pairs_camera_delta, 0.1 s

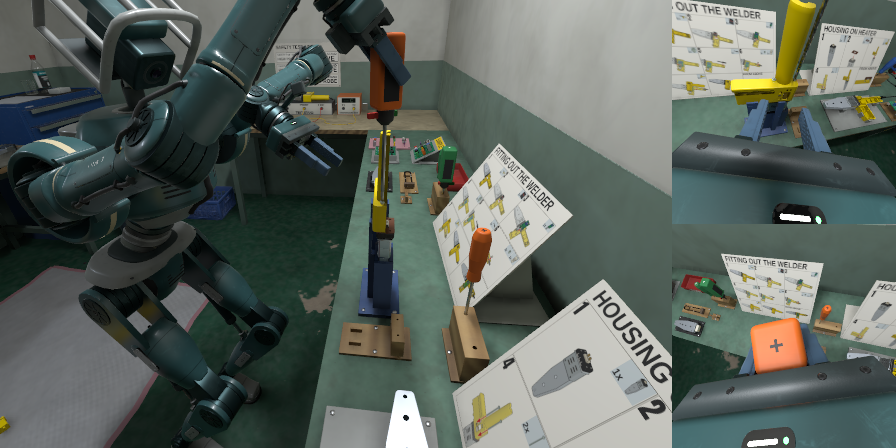R 91 -236 531, 64 55 54, 30 47 -83, 42. L -12 -120 681, 78 62 -11, -47 45 -76, 44. Base. Camera 552, -3 -87 -50

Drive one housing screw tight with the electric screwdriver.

R: position x=+2 y=+4 z=+2 rotation rx=+0.1 ry=-0.2 rz=+0.4 grip=-12 | L: position x=+1 y=+0 z=+0 | base forward=+0 left=+0 turn_left=+0.0
